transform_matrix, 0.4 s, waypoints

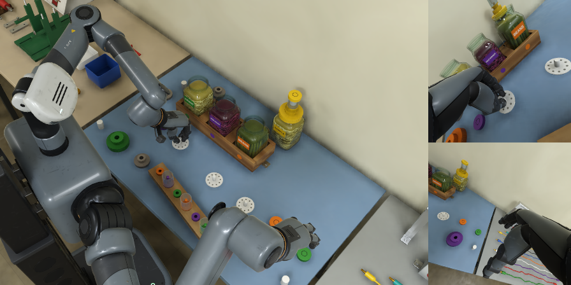R 338 -503 330, 0 0 -100, 100 0 0, 96, tips 17 -13 122, 29 106 123, 6 107 125, -18 107 121. L 418 42 65, 1 -1 -100, -100 -1 -1, 3, tips 17 -37 123, 24 -56 124, 6 -57 124, -13 -40 62. Base. Camera -1 -706 1207, 35 47 -81, 81 -58 1
right matrix: -0.001 1.000 0.000 0.338 1.000 0.001 0.001 -0.503 0.001 0.000 -1.000 0.330; gripper: 0.096; thumb: 0.017 -0.013 0.122; index: 0.029 0.106 0.123; middle: 0.006 0.107 0.125; ring: -0.018 0.107 0.121
left matrix: 0.008 -1.000 0.009 0.418 -1.000 -0.008 -0.006 0.042 0.006 -0.009 -1.000 0.065; gripper: 0.003; thumb: 0.017 -0.037 0.123; index: 0.024 -0.056 0.124; middle: 0.006 -0.057 0.124; ring: -0.013 -0.040 0.062
base: 0.000 0.000 0.000

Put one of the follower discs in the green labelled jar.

left matrix: 0.008 -1.000 0.008 0.419 -1.000 -0.008 -0.005 0.044 0.005 -0.008 -1.000 0.077; gripper: 0.000; thumb: 0.018 -0.046 0.120; index: 0.024 -0.052 0.123; middle: 0.006 -0.052 0.122; ring: -0.013 -0.041 0.058
